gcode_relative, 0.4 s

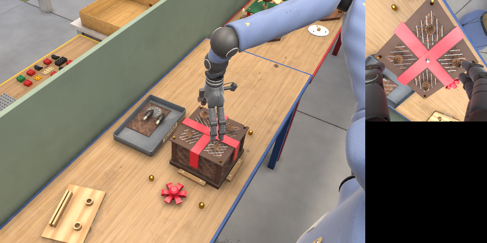R 638 -299 224, -1 0 -100, -77 64 1, 152, tips 0 -99 172, 15 86 177, -15 86 177. Base. Camera 172 504 1161, 41 -56 -72, -79 -61 2

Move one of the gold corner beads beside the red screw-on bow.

G91 G1 X0.0 Y0.0 Z0.0 A0.0 B0.0 C0.0 S118.7
M100 (thumb) 0.0 8.7 3.7
M100 (index) 0.0 -22.2 3.4
M100 (middle) 0.0 -23.2 3.4
